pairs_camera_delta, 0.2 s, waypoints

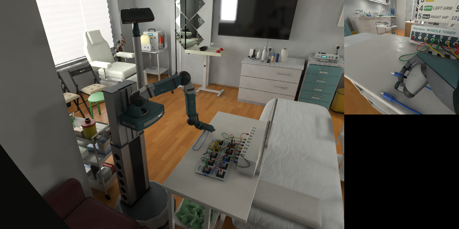R 312 135 1846, 26 40 88, 92 17 -35, 1, tips 18 35 106, 19 57 108, 7 45 62. Base. Camera 1915, -3 -87 -49

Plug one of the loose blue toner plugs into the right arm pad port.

position x=+0 y=+0 z=+0 grip=-1 thumb thumb_x=+1 thumb_y=+5 thumb_z=-2 index index_x=+1 index_y=-5 index_z=-3 middle middle_x=+0 middle_y=+0 middle_z=+0 | base forward=+0 left=+0 turn_left=+0.0
